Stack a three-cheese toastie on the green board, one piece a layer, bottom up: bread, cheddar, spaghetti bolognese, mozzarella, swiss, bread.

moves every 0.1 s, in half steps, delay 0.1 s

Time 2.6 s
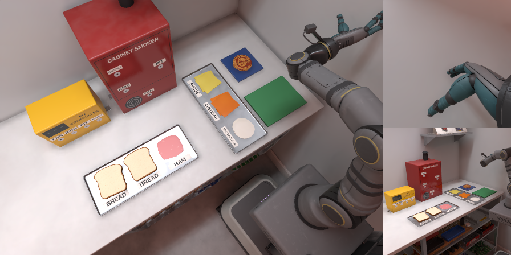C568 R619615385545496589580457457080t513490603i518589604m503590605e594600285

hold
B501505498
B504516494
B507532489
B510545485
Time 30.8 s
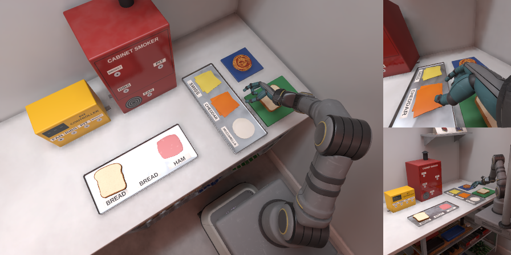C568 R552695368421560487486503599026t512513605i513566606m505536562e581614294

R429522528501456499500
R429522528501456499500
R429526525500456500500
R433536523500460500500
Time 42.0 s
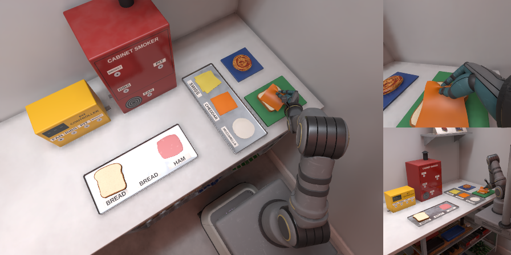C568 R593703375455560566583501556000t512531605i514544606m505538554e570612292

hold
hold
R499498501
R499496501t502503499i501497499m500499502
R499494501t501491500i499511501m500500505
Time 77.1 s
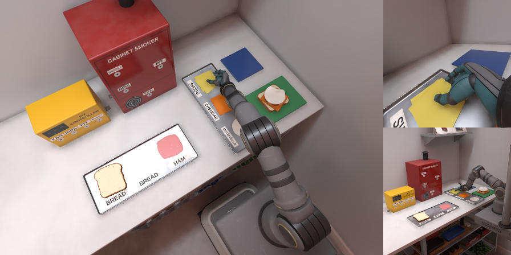C568 R522713402429555544554503584025t513513604i513566605m505537562e545635301

hold
Rt499503500i500497500
Rt499505500i500495500
Ri500495500
Ri500495500
Rt500504500i500495500
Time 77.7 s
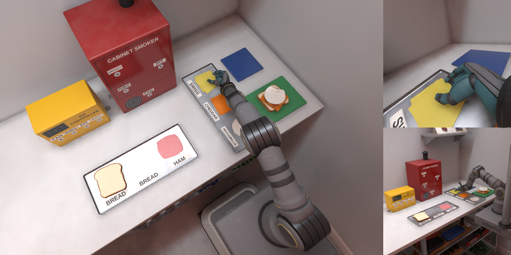C568 R522713402429555544555503584020t513516604i513561605m505537562e545635301

Ri500495500
Ri500495500
Rt499504500i500494500
Ri500494500
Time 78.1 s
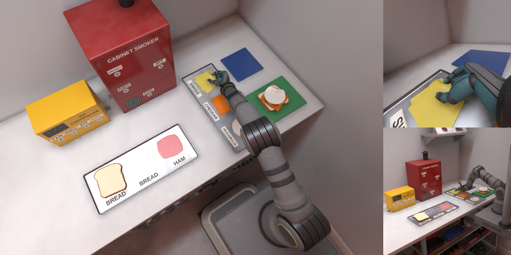C568 R522713402429555544554503584014t513519604i513556606m505537562e545635301

Rt499504500i500494500
Rt499504500i500494500
Rt500504500i501493500
Rt499505500i501493499
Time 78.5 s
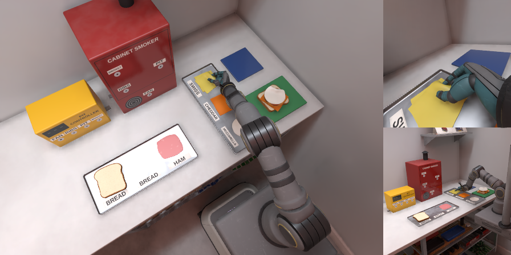C568 R522713402429555544554503584009t513522604i513550606m505537562e545635301

R500500500t499505500i501492499
Rt499505500i501493499
Rt499506500
Rt499506500i501495499
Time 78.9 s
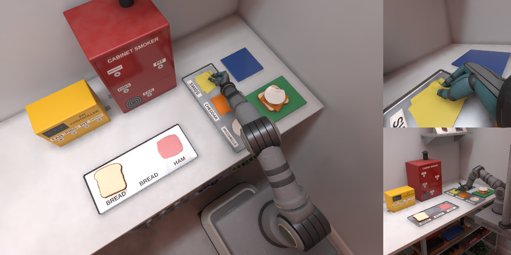C568 R522713402429555544555503584001t514526605i514543605m505537562e545635301

Rt499507500
Rt499508499
Ri500496499
Rt500512496i501491497m500500498
Rm500500497
hold
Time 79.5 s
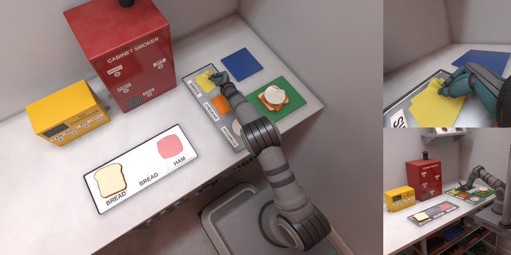C568 R522713402429555544554503584000t513529605i514542605m505537560e545635301

Rm500500497
hold
Rm500500497
R500498500
R499482499m500500497
R497464494
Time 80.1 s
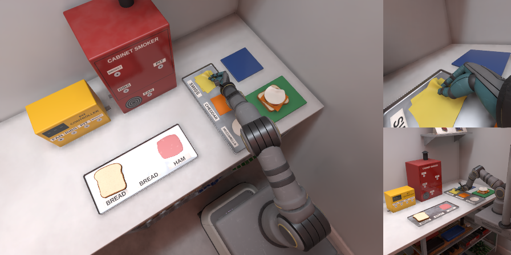C568 R522713402429555544555503584000t513529605i514542605m505537556e545635301

R492446488m500501498
R488434484
R485426478
R483422474
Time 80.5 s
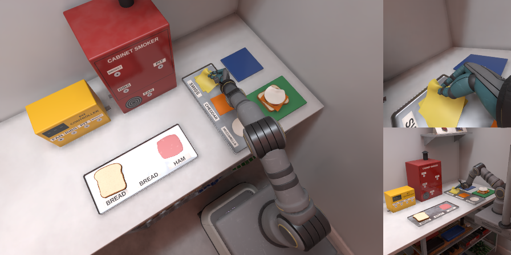C568 R520704400429555544555503584000t513529605i514542605m505538554e545629298

R483424474
R485436475
R491456483
hold
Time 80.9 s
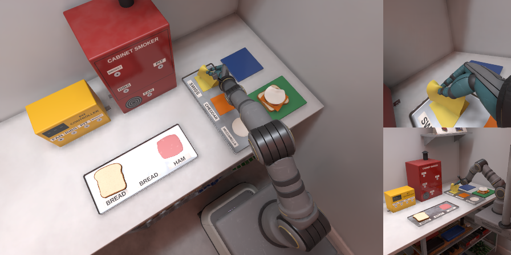C568 R518692395429555544555503584000t513529605i514542605m505538554e546620292

hold
hold
hold
hold
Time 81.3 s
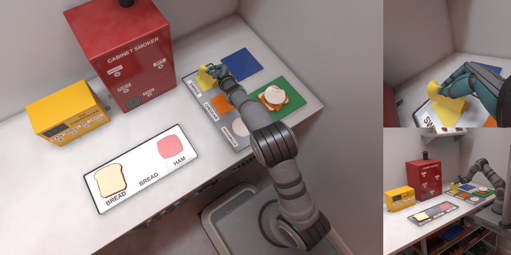C568 R517691395429555544555503584000t513529605i514542605m505538554e546618290

hold
hold
hold
hold
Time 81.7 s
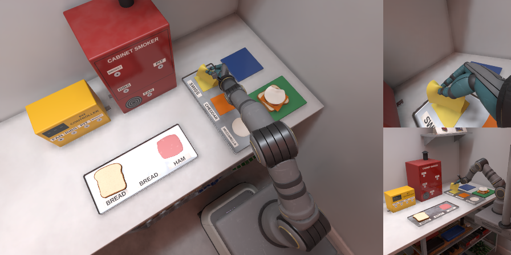C568 R517691395429555544554503584000t513529605i514542605m505538554e546618290

hold
hold
hold
R519494491
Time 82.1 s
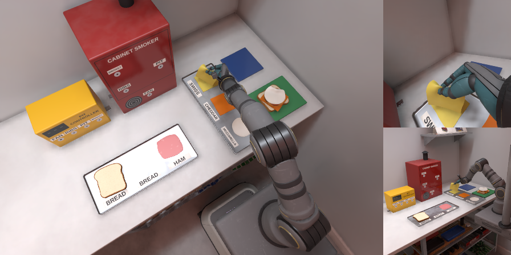C568 R517691395429555544554503584000t513529605i514542605m505538554e546618290

R541486481496502502500
R572478465493504502500
R595474454492506503500e555446469
R610474443490506502500
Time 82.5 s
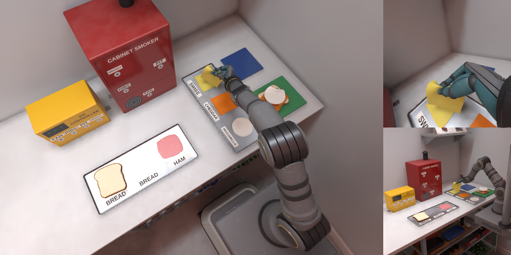C568 R527688390429556544556506583000t513529605i514542605m505538554e552612287

R619476440489506503500
R621480440489508503500
R621486440489508503500
R623490438489508503500
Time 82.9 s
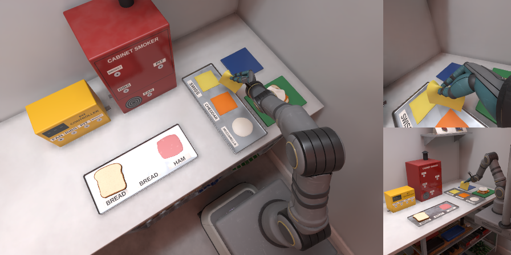C568 R546685380430557544560512580000t513529605i514542605m505538554e564604281

R621494437487506502500
R623496438487506502500
R621500440487506502500
R618504447489506503500
